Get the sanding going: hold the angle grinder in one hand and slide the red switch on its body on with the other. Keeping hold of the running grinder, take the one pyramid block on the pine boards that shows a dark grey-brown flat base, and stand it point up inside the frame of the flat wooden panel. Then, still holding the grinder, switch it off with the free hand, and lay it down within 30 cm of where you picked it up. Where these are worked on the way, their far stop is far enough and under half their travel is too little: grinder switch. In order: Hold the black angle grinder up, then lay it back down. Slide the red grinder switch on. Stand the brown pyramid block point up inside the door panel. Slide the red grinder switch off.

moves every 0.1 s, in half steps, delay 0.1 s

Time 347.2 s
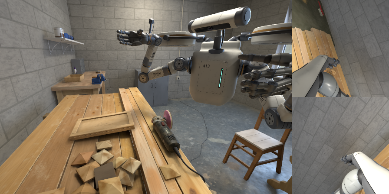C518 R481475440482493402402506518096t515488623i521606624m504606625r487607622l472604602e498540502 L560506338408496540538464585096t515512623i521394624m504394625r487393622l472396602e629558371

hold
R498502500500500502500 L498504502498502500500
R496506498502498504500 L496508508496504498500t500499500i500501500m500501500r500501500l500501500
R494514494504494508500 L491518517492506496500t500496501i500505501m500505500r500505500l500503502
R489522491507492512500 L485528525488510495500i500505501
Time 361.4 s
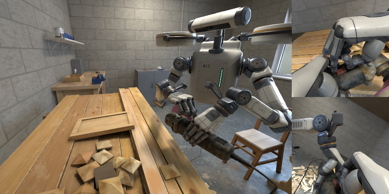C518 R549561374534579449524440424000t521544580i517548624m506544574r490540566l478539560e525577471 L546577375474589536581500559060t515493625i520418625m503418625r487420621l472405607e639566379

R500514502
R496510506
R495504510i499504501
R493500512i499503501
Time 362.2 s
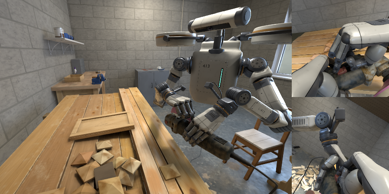C518 R547564377534578448524439424000t521544580i516552626m506544574r490540566l478539560e525577475 L546577375474589536581500559060t515493625i520418625m503418625r487420621l473405607e639566379

R500486504i501495498
R500474504i501496498
R496462508i500498500
R487450521
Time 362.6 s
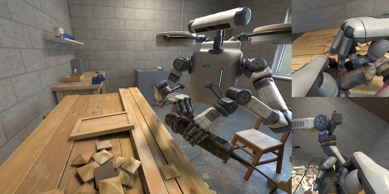C518 R546560378534579449524440424000t521544580i518545623m506544574r490540566l478539560e523576473 L546577375474589536581500559060t515493625i520418625m503418625r487420621l472405607e639566378

R478446531i499502501
R478452533
R483466525
R491480515
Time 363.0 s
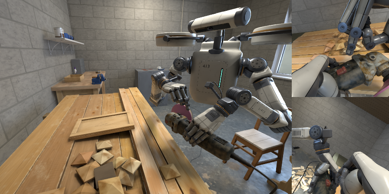C518 R542549384534579449525440424000t521544580i517547624m506544574r490540566l478539560e517572474 L546577375474589536581500559060t515493625i520418625m503418625r487420621l472405607e639566378

Ri500501500
hold
R502500502
R502502500i500498500
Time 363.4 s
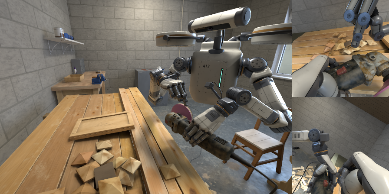C518 R541548385534579449525440424000t521544580i517548624m506544574r490540566l478539560e516572474 L546577375474589537581500559060t515493625i520418625m503418625r487420621l472405607e639566378

R506516494504498498500
R509530487508498498500
R513542479510498499500i500501500
R518548471510498499500i500502501
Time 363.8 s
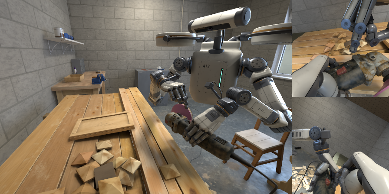C518 R542553383535580452525443422000t521544580i518546624m506544574r490540566l478539560e517573473 L546577375474589536581500559060t515493625i520418625m503418625r487420621l472405607e639566378

R524538469e523512475
R526524468502500500500i500500501
R523514475
R517510481
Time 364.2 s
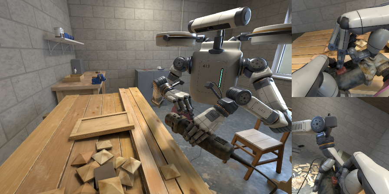C518 R547560376536582456525446420000t521544580i518548625m506544574r490540566l478539560e521575468 L546577375474589536581500559060t515493625i520418625m503418625r487420621l472405607e639566378

R511508489
R506508496
R502510500
R500514502
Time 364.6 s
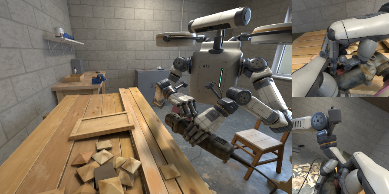C518 R549562373536582456525446420000t521544580i518547624m506544574r490540566l478539560e523576467 L546577375474589536581500559060t515493625i520418625m503418625r487420621l472405607e639566378

R500512504
R500512504
hold
Ri499501500
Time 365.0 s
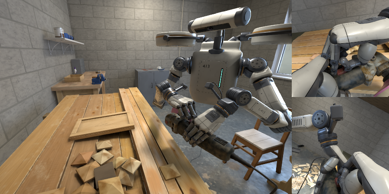C518 R549564373536582455525445420000t521544580i518547624m506544575r490540566l478539560e523576469 L546578375474589537581499559060t515493625i520418625m503418625r487420621l472405607e639566379

Ri499502500
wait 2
R500506504i499503501m501499499
R498504506
R495504510i499503501
R491502515
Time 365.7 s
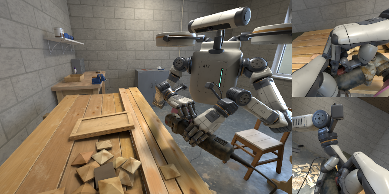C518 R549564374536582455525445420000t521544580i517549625m507543574r490540566l478539560e523576470 L546577375473589537581500559060t515493625i520418625m503418625r487420621l472405607e639566379

R491500515i500499500
R491498515m499500500
R491498511i500497499
R494496508i500496499
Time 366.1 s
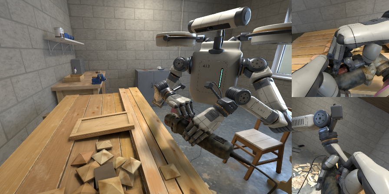C518 R547564377536582456525446420000t521544580i516553626m506543574r490540566l478539560e522576472 L546577375474589536581500559060t515493625i520418625m503418625r487420621l473405607e639566378

R498488504i500497499
R502478500
R500470500i501495499
R496462506
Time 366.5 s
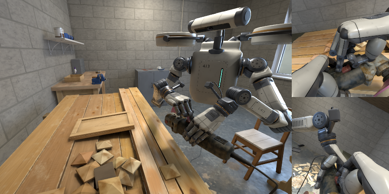C518 R546561377536582456525446420000t521544580i517550625m506543574r490540566l478539560e520575470 L546577375474589536581500559060t515493625i520418625m503418625r487420621l472405607e639566378

R485454521
R476450533
R476456533e478484505
R481466525
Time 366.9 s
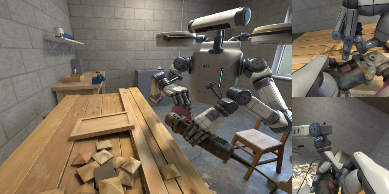C518 R542552382536582456525446420000t521544580i518546624m506543574r490540566l478539560e515571470 L546577375474589537581500559060t515493625i520418625m503418625r487420621l472405607e639566378

R491482515
R498494506
hold
hold
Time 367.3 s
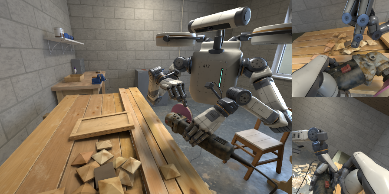C518 R540549384536582456525446420000t521544580i518546624m506543574r490540566l478539560e514570470 L546577375474589537581500559060t515493625i520418625m503418625r487420621l472405607e639566378

hold
hold
hold
hold
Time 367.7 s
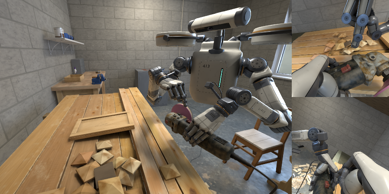C518 R540549384536582456525446420000t521544580i518546624m506543574r490540566l478539560e514570470 L546577375474589537581500559060t515493625i520418625m503418625r487420621l472405607e639566378

hold
hold
hold
hold
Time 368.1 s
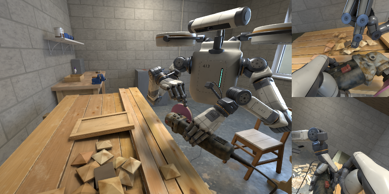C518 R540549384536582456525446420000t521544580i518546624m506543574r490540566l478539560e514570470 L546577375474589537581500559060t515493625i520418625m503418625r487420621l472405607e639566378

hold
hold
hold
hold
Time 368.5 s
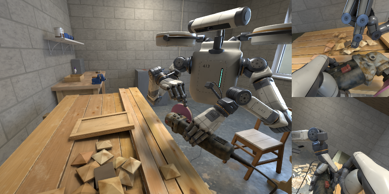C518 R540549384536582456525446420000t521544580i518546624m506543574r490540566l478539560e514570470 L546577375474589537581500559060t515493625i520418625m503418625r487420621l472405607e639566378

hold
hold
hold
hold
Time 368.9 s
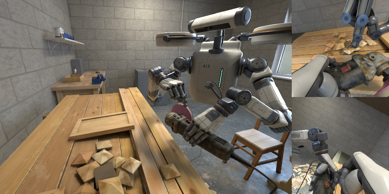C518 R540549384536582456525446420000t521544580i518546624m506543574r490540566l478539560e514570470 L546577375474589537581500559060t515493625i520418625m503418625r487420621l472405607e639566378

hold
hold
hold
hold
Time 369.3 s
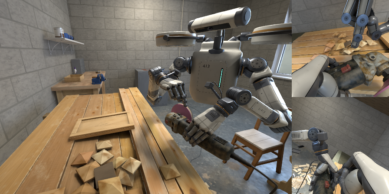C518 R540549384536582456525446420000t521544580i518546624m506543574r490540566l478539560e514570470 L546577375474589537581500559060t515493625i520418625m503418625r487420621l472405607e639566378

Rt500500501i500503501
Rt500501509i498513504
Rt498489533i497533505
Rt495463543i497544503
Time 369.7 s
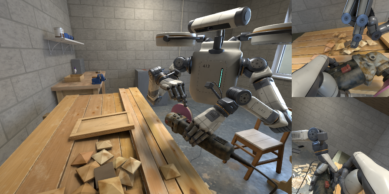C518 R540549384536582456525446420000t521544586i517553626m506543574r490540566l478539560e514570470 L546577375474589537581500559060t515493625i520418625m503418625r487420621l472405607e639566378

Rt494445531i499541498l501500500
Ri500531495
Rt499477499
Rt500492498
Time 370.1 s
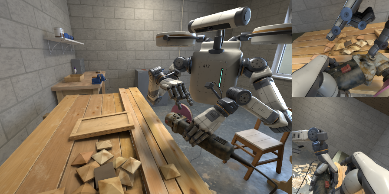C518 R540549384536582456525446420064t515492624i515599626m506543574r490540566l478539560e514570470 L546577375474589537581500559060t515493625i520418625m503418625r487420621l472405607e639566378

hold
R500500500
R492502498500502502500
R480506497502504504500t500506501i500493501
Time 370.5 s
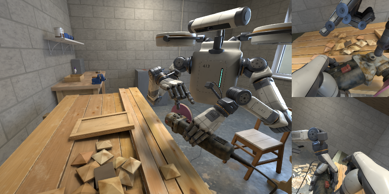C518 R540549384536582456525446420071t515488623i515604624m506543574r490540566l478539560e514570470 L546577375474589536581500559060t515493625i520418625m503418625r487420621l472405607e639566378

R462510494504508506500t500511501i500488501
R447516491506510508500t500515501i500488501
R429522486509512512500t500513500
R417526483509516516500t500512500i500492499
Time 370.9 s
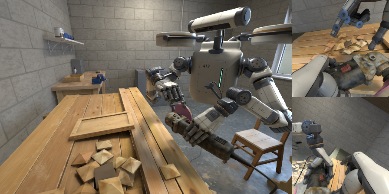C518 R530552382529586458523451416051t515501624i515591626m506543574r490540566l478539560e510567471 L546577375474589536581500559060t515493625i520418625m503418625r487420621l472405607e639566378

R411528483511518515500t500513500i500491499
R411530483511518515500t500513500i500490500
R413536487511516515500t500511500i500488500
R411542489511518515500t500509500i500488500 Lt503463493l502502501
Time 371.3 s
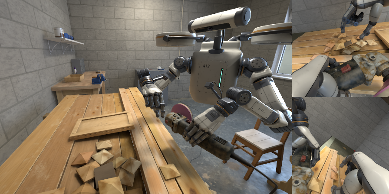C518 R510559377514592462517460410031t515516624i515580626m506543574r490540566l478539560e506563470 L546577375474589536581500559060t515493625i520418625m503418625r487420621l472405607e639566378

R417548493509518516500t500501500i500496500
R420556496509516516500t501513497i502486497m500500498r500500498l501500498
R422564498511516515500t500503500i500497500m500500501r500499500l501500500 Ll501500500
R426566500511518515500t500510498i501488498m500500499r500500499l500500499
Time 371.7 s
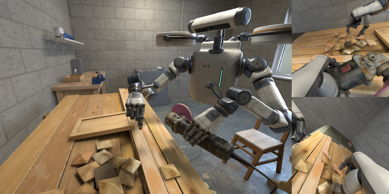C518 R490571376499595469509469405014t516526623i516567624m506543573r490540565l479539559e505562470 L546577375474589536581500559060t515493625i520418625m503418625r487420621l473406607e639566378

R428566502509518516500t499496501i499503501m500501502r500500501l500500501
R432564502509516514500t499497501i499503501
R442556501509512512500i499506501 Ll500501501
R452544501507510512500
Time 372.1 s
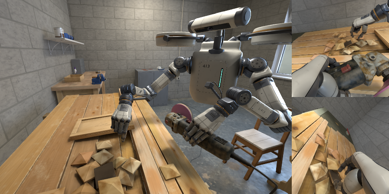C518 R474586376486596477500477403016t515525624i515568625m506544574r490540566l479539560e506562468 L546577375474589536581500559060t515493625i520418625m503418625r487420621l473405607e639566378

R470528500504508508500
R482516501502504504500 Ll500504501
R492506500500502502500 Lt504463493l500507502
hold
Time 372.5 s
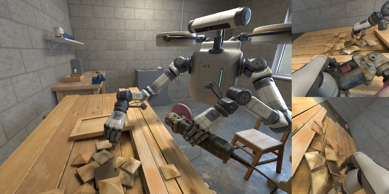C518 R468592376481596481497480402018t515524625i515569625m506544575r490540566l479539560e506562467 L546577375474589536581500559059t514493625i520418625m503418625r487420621l473408608e639566378

R502498502
hold
hold
hold
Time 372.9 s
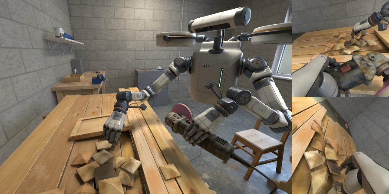C518 R468592376481596481497480402018t515524625i515569625m506544575r490540566l479539560e506563467 L546577375474589537581500559059t515493625i520418625m503418625r487420621l473412609e639566378

hold
Ll500499500
hold
hold
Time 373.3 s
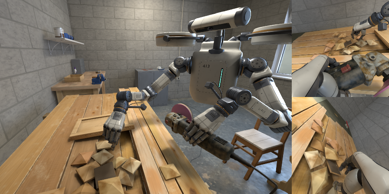C518 R468592376481596481497480402018t515524625i515569625m506544575r490540566l479539560e506563467 L546577375474589537581500559059t515493625i520418625m503418625r487420621l473411609e639566378

hold
hold
hold
hold
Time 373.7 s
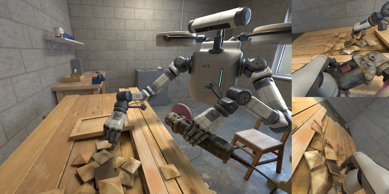C518 R468592376481596481497480402018t515524625i515569625m506544575r490540566l479539560e506563467 L546577375474589537581500559060t515493625i520418625m503418625r487420621l473410609e639566378

hold
hold
hold
hold
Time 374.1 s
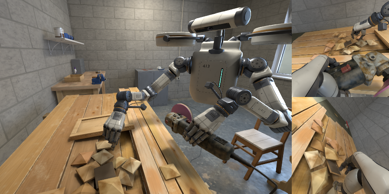C518 R468592376481596481497480402018t515524625i515569625m506544575r490540566l479539560e506563467 L546577375474589537581500559060t515493625i520418625m503418625r487420621l473410609e639566378

hold
hold
hold
hold
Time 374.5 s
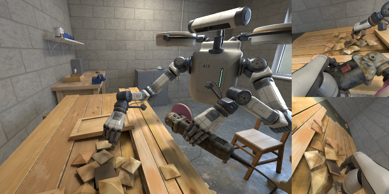C518 R468592376481596481497480402018t515524625i515569625m506544575r490540566l479539560e506563467 L546577375474589537581500559060t515493625i520418625m503418625r487420621l473410609e639566378

hold
hold
hold
hold
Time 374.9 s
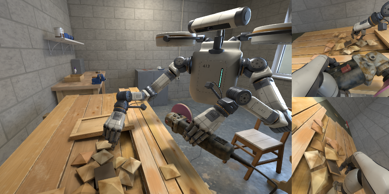C518 R468592376481596481497480402018t515524625i515569625m506544575r490540566l479539560e506563467 L546577375474589537581500559060t515493625i520418625m503418625r487420621l473410609e639566378

Lt504463493l501500500
hold
hold
hold
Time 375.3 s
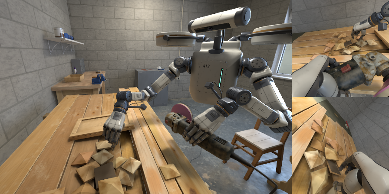C518 R468592376481596481497480402018t515524625i515569625m506544575r490540566l479539560e506563467 L546577375474589537581500559060t515493625i520418625m503418625r487420621l473409608e639566378

hold
hold
hold
Ll500499500
